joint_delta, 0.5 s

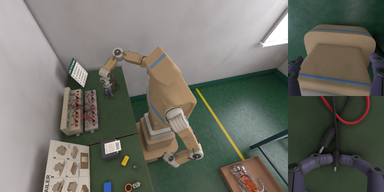R joints 102 37 -124 87 -60 9 13, 444 -323 798, 4 3 -100, -61 79 0, 8, tips 0 -13 130, 0 12 130. L joints -32 28 -6 85 -45 -38 -123, 26 314 501, -13 -23 -96, 99 7 -15, 126, tips 0 75 146, 0 -74 147. Torso joints 446. Base. Camera 342 563 1890, -18 -58 -80, -96 27 2

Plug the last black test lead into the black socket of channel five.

R595596514622475470461492t500505497i500493496 L499500500500502501499500
